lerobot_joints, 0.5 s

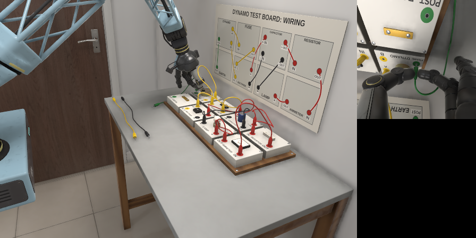R joints -7 49 32 83 128 -44 148, 850 341 73, 36 -2 -93, -4 100 -4, 4, tips 0 -15 159, 30 96 176, 0 11 161, -30 95 176. Torso joints 479. Camera 241 -652 503, 42 79 -46, 89 -46 0
{"j1.pos": -6.9, "j2.pos": 49.0, "j3.pos": 31.7, "j4.pos": 83.3, "j5.pos": 128.0, "j6.pos": -44.2, "j7.pos": 148.2, "grip.pos": 2, "thumb_x.pos": 0.0, "thumb_y.pos": -15.5, "thumb_z.pos": 158.8, "index_x.pos": 30.3, "index_y.pos": 95.6, "index_z.pos": 176.1, "middle_x.pos": 0.0, "middle_y.pos": 11.3, "middle_z.pos": 160.7, "ring_x.pos": -30.3, "ring_y.pos": 95.3, "ring_z.pos": 175.8, "t1.pos": 478.6}

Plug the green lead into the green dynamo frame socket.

{"j1.pos": -2.4, "j2.pos": 49.2, "j3.pos": 34.5, "j4.pos": 86.3, "j5.pos": 130.0, "j6.pos": -37.0, "j7.pos": 147.8, "grip.pos": 0, "thumb_x.pos": 0.0, "thumb_y.pos": -2.3, "thumb_z.pos": 150.5, "index_x.pos": 30.3, "index_y.pos": 95.3, "index_z.pos": 176.4, "middle_x.pos": 0.0, "middle_y.pos": -9.4, "middle_z.pos": 147.0, "ring_x.pos": -30.3, "ring_y.pos": 94.4, "ring_z.pos": 175.8, "t1.pos": 478.5}
